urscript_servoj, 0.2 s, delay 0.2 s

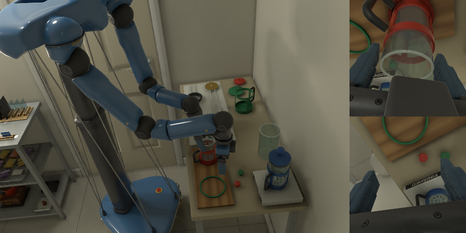R joints -2 30 77 0 -107 2, 607 -197 192, 0 0 -100, 0 100 0, 94. L joints -33 11 92 -6 -86 -161, 500 -27 123, 29 -6 -96, 22 98 0, 84. Torso joints 845. Base. Camera 741 -1016 1136, -28 72 -63, 96 26 -12
servoj([-0.0366, 0.5228, 1.3491, -0.0003, -1.8722, 0.0368]) # right
rq_move(0) # right
servoj([-0.5694, 0.1886, 1.6003, -0.1013, -1.5075, -2.8041]) # left
rq_move(28) # left
set_torso([0.845])
set_base([0.000, 0.000, 0.0000])

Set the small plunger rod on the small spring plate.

servoj([-0.0364, 0.5225, 1.3500, -0.0002, -1.8726, 0.0366]) # right
servoj([-0.5755, 0.1774, 1.7119, -0.1032, -1.6077, -2.8036]) # left
